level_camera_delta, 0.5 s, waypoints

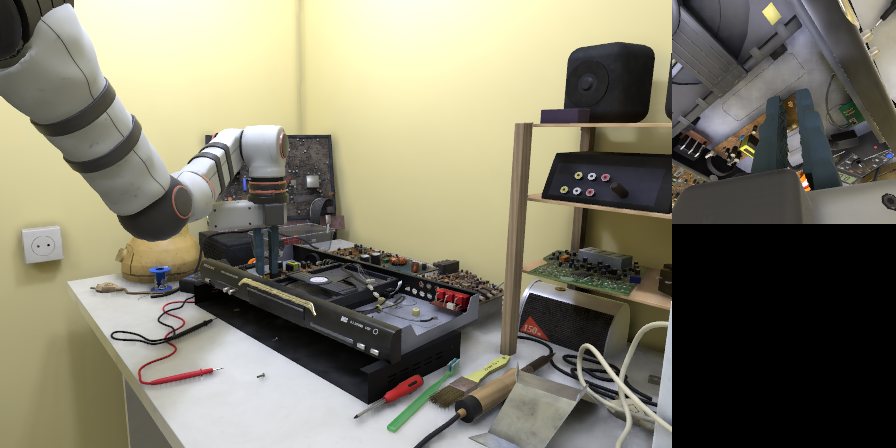R -116 241 851, 1 100 0, -93 0 -37, 12. Camera 1070, 0 19 98, 100 0 0

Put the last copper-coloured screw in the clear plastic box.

R498514502500500500500
